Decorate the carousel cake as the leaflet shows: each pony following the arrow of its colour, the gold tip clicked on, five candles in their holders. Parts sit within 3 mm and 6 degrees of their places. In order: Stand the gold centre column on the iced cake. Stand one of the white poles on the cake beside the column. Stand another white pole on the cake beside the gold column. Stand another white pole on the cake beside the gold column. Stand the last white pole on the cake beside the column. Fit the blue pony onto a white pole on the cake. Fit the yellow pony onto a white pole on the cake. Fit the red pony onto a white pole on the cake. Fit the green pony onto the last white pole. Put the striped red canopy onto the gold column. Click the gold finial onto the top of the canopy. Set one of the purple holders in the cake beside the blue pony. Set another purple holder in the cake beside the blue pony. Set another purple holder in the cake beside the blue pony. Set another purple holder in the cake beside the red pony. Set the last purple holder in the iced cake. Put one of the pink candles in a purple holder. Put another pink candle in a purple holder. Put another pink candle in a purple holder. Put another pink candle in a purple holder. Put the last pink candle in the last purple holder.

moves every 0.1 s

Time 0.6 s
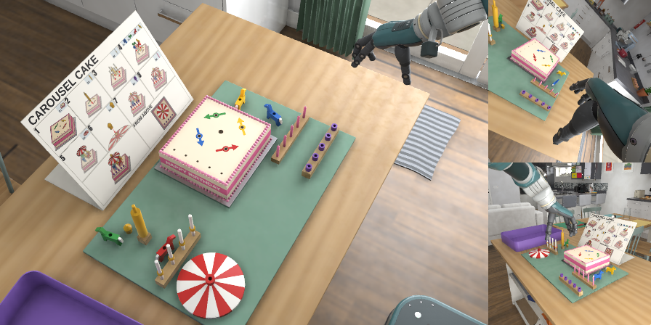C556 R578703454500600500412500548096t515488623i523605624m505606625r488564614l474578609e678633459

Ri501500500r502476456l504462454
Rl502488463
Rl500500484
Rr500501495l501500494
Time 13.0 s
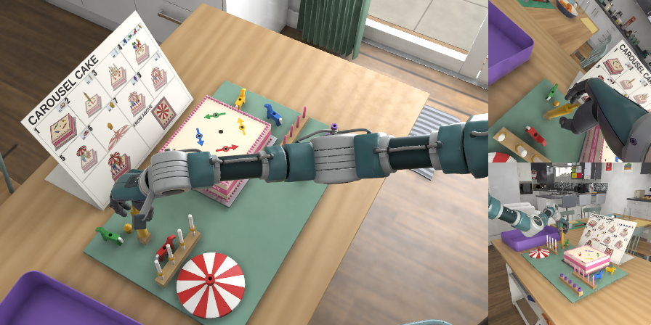C556 R444748389500600500406500534037t515521624i524573625m506573625r490540566l479539560e549707398

R502511499
hold
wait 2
Rt500505500i500495500m500495500
hold
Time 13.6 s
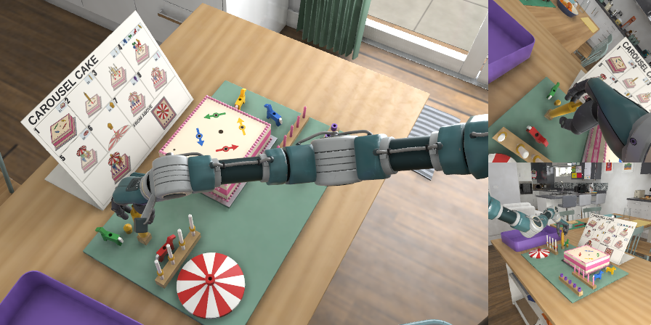C556 R444750389500600500406500535036t515522624i524572625m506572625r490540566l479539560e550708397

Ri500495500m500495500
Rt500504500i500495500m500495500
Rt500503500i500495500m500495500
Rt500503500i500495500m500495500
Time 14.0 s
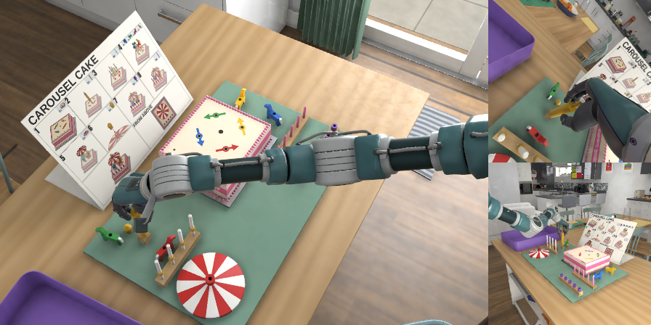C556 R444750389500600500406500535023t515527624i524565626m506565625r490540566l479539560e550708397

Rt500504500i500494500m500495500
Ri500495500m500495500
Rt500504500i500494500m500497500
Rt499500500i500498500m500499500
